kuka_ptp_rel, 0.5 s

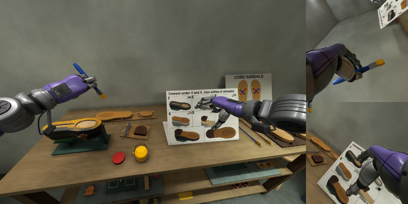R joints 53 97 -29 130 59 -25 44, 489 -270 230, 37 22 -90, 87 26 42, 90, tips 15 -6 124, 24 100 126, 6 99 125, -10 40 66. L joints 86 71 -55 115 -35 -1 55, 605 193 351, 98 -12 -16, 3 89 -46, 9, tips 15 -32 124, 24 -56 125, 7 -57 125, -10 -43 56. Torso joints 403. Base. Camera 185 -11 505, 85 -10 -52, -12 -99 0

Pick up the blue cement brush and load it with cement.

R: GRIP(90.0)
L: PTP_REL {A1 4.00, A2 9.35, A3 -5.70, A4 5.01, A5 36.85, A6 -25.07, A7 5.86}
L: GRIP(0.0)
